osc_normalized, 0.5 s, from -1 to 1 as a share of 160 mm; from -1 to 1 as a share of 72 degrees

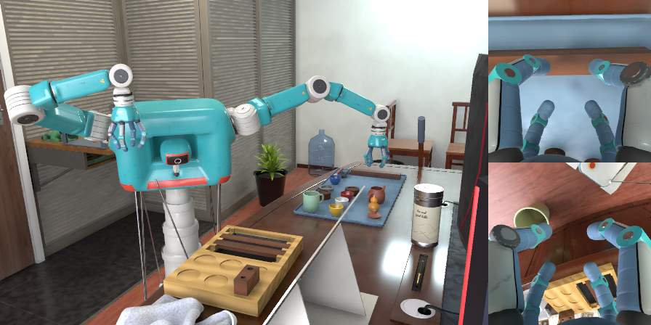R 310 -138 280, -1 0 -100, 24 97 0, 51, tips 0 -32 123, 32 0 123, 0 32 123, -32 0 123. L 24 839 68, 0 0 -100, -12 99 0, 54, tips 0 34 123, 34 0 123, 0 -34 123, -33 0 123. Base. Camera 1635 3 564, -95 16 -26, 17 98 -3

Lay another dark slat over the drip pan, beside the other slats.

[0.000, 0.000, 0.000, 0.000, 0.000, 0.000, 0.19, 0.000, 0.000, 0.000, 0.000, 0.000, 0.000, 0.000, 0.000, 0.000, 0.000, 0.000, 0.000, -0.030, 0.014, -0.003, -0.001, 0.000, 0.012, 0.13, 0.000, 0.000, 0.000, 0.000, 0.000, 0.000, 0.000, 0.000, 0.000, 0.000, 0.000, 0.000, 0.000, 0.000, 0.000]
